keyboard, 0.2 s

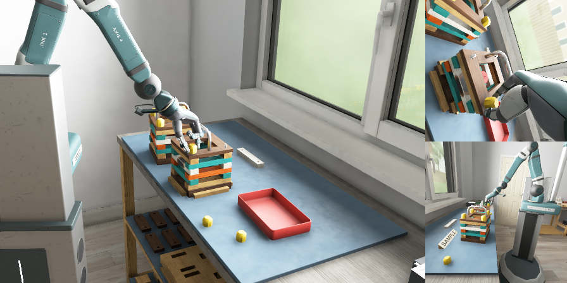R -45 537 1252, 28 92 -26, 69 0 72, 15, tips 16 25 125, 15 66 125, 7 44 74. Base. Camera 714, 1 38 92, 100 -3 0

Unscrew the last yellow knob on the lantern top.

> z5 thumb 0 -1 0 index 0 3 0
